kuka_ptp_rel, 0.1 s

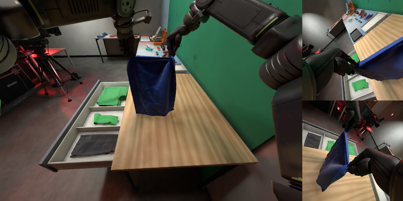R joints 122 25 -99 53 126 -77 -24, 618 -127 547, 0 0 -100, 59 81 0, 0, tips 13 39 104, 19 44 106, 3 41 107, -10 38 102, -23 40 92. L joints 135 11 -118 64 107 -73 53, 618 57 548, 0 0 -100, -99 -11 0, 0, tips 14 -45 102, 19 -50 107, 4 -31 99, -10 -38 103, -23 -40 92. Torso joints 634. Base. Head -3 40. Camera 139 -5 684, 76 -4 -65, -5 -100 0

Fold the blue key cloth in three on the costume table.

R: PTP_REL {A1 0.29, A2 -0.05, A3 -0.60, A4 -0.05, A5 0.55, A6 0.13, A7 -0.17}
R: GRIP(0.5)
L: PTP_REL {A1 0.03, A2 -0.02, A3 0.03, A4 -0.04, A5 0.02, A6 -0.05, A7 -0.02}
